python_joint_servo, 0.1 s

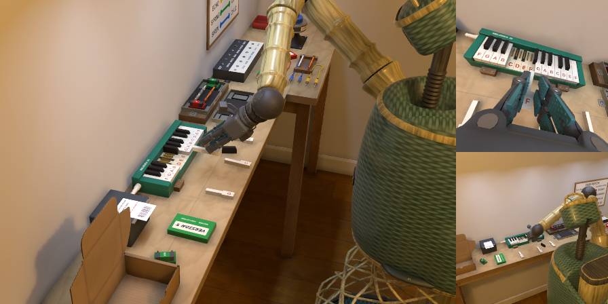R joints 128 25 67 132 68 79 115, 621 17 100, 71 -7 -70, -9 -100 1, 18. Torso joints 471. Camera 240 1367 973, 20 -82 -54, -97 -25 3
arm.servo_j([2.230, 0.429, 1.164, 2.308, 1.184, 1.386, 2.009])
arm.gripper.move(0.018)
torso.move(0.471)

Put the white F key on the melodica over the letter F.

arm.servo_j([2.215, 0.451, 1.146, 2.209, 1.160, 1.307, 1.876])
arm.gripper.move(0.009)
